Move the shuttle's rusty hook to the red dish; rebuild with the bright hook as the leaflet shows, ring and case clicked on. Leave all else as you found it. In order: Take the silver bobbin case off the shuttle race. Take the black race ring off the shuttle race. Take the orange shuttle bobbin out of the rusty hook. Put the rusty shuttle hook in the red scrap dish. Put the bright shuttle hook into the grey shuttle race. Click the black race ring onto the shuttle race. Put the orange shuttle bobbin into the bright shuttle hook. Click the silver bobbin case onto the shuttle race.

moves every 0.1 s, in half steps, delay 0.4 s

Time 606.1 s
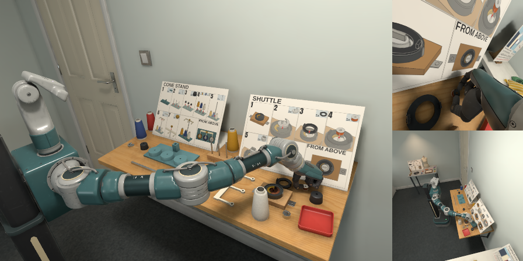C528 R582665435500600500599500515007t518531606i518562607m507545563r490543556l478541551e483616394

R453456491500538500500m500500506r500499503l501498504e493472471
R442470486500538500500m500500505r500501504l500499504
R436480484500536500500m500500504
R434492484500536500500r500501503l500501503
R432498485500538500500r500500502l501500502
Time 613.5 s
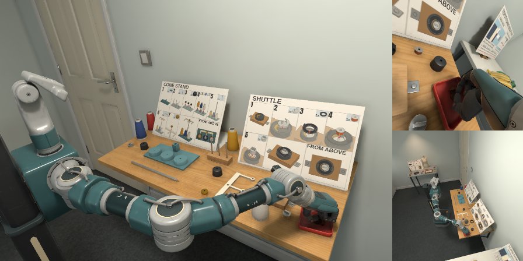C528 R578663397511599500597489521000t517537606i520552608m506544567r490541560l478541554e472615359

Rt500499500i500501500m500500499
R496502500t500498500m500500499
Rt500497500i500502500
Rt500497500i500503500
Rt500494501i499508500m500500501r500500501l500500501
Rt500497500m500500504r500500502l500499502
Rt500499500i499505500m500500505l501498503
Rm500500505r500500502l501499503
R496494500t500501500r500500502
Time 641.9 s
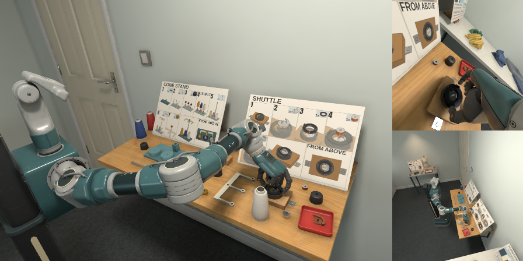C528 R550653429498600498580500440041t513510618i515586620m506545563r490542556l478541551e478599379

Rl500500502
R510498503500496498500t500505493i500495492r500500503l501499503
R531498507500488498500t501510488i501489489m500500501l501499502e504496518
R553500511500480500500t502511490i502489491e507498531
R570498515502474500500t502510494i502490496e510504541
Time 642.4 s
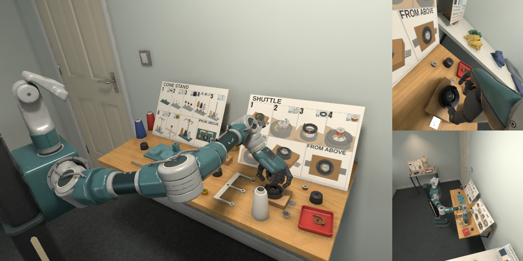C528 R550650429498600498580501440041t515508618i515585619m506544573r490540564l478540557e478598379

R578500516502470500500t501505498i501494499
R580502516502470498500i500496500
R574512515502470498500i500498500
R568528513502470498500t500501500
R551538511500472498500t500503501
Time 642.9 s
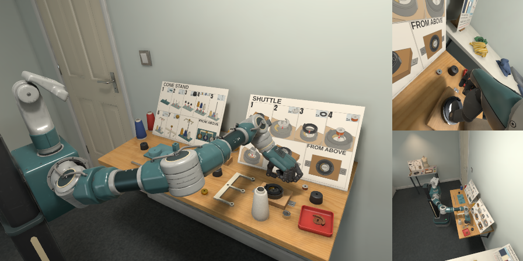C528 R561650431498600499587501451023t516520607i517572608m506543574r491540566l479539559e479598385

R527542505500478498500t500503499i500496498m500500499r500500499
R508534501502486496500t500501500i500499500m500501500
R500520498t500502499i500497499m500500499
R496508500t501500501i500502501m500500501
R496500502500498500500
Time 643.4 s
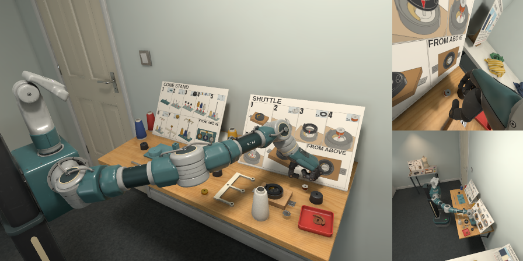C528 R580655435498600499597501476017t517524606i517568608m506543574r491540566l479539559e482605400

R496498500
R496498500500500500500
hold
hold
R494512501
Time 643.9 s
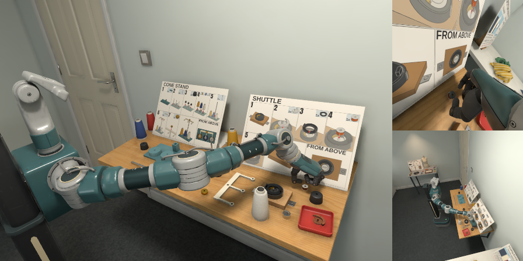C528 R582660435500600500598500482014t517526606i517567607m506543574r491540566l479539559e483608400

R492526503
R492526503
R494514503
R496504500
hold
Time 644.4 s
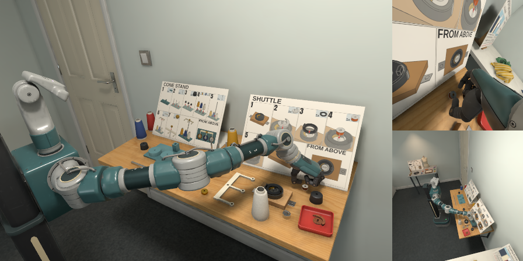C528 R582661435500600500598500482015t518526607i517568608m506543575r491540566l479539559e483609400

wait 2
Rt500505500i500495500
hold
Ri501495500
Rt500502500i501495500
Ri501495500
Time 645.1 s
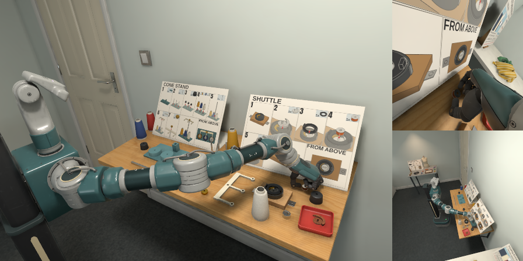C528 R581665436500600500598500482015t518526607i517568608m506543575r491540566l479539559e483610400

Rt500499500i500499500
Rt500500498i500498498m500500499
Rt500502498i500497498m500500497r500500498l500500498
Rr500500497
Rt500504499i500496499m500500497l501500497
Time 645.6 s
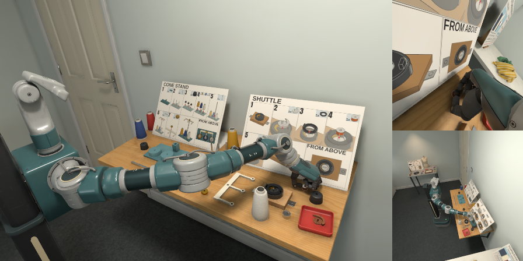C528 R581665436500600500598500482007t518530607i518561608m506543575r491540566l479539559e483610400

R496490498t500504499i501495498m500500497r500500497
R496476498m500500497r500500497l501501497
R490454497500494500500t500504498i501494497m500500497e497474492
R480430496500484500500i501494498m500500497r499500497l500500498e495464468
R459428490500476500500m500500497l500500498
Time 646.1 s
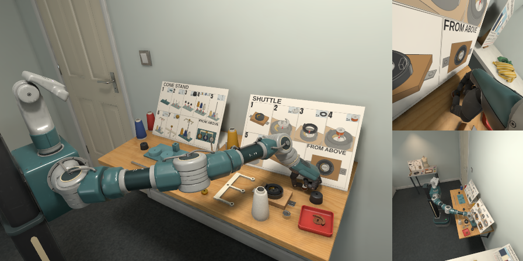C528 R581665436500600500598500482006t518531606i518561608m506543572r491540563l479539557e483610400

R432446483500470500500
R411468477500466500500i501494497m500500497r500501498l500501498
R399486476502464502500
R402502480500466502500
R416512482500470502500m500501499r500501499l500501499
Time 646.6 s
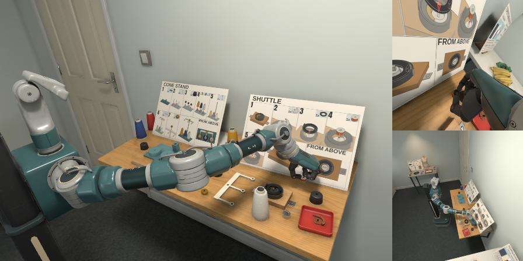C528 R578653435500600500600500492006t518531607i518561609m506544567r490540559l479539554e482603392

R439516488500478502500
R467516493500488502500
R488510499m500501499r500502499l500501500
R496504500500498502500
hold
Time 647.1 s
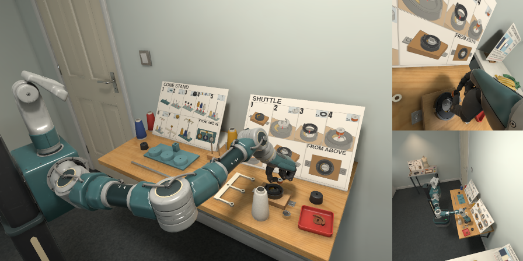C528 R557649429501600499598499519006t518531607i518561609m506544564r490540557l479540552e473606363

hold
R498506498498500502500
R498512498
R498514498498500500500
R498510498
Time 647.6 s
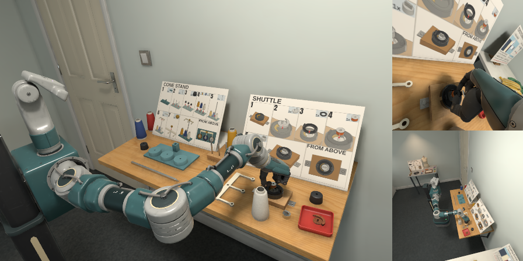C528 R551652428500600500596500527007t518531607i518561609m506545562r490543556l478542551e471608359

R498510500
R496512500
R496510500e500494502
R496508500e500494502
R498504500
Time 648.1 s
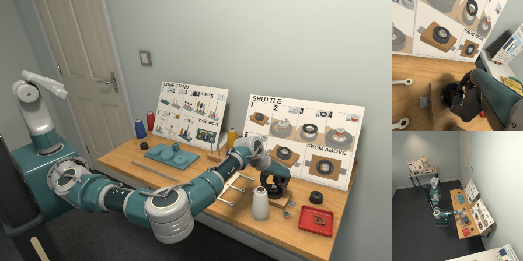C528 R551655428499600498596501527007t518531607i518561609m506545562r490543556l478542551e472608359

hold
hold
Rt499502499i500497499
R496500500t500500499i500500501
Rt500499500i500501500
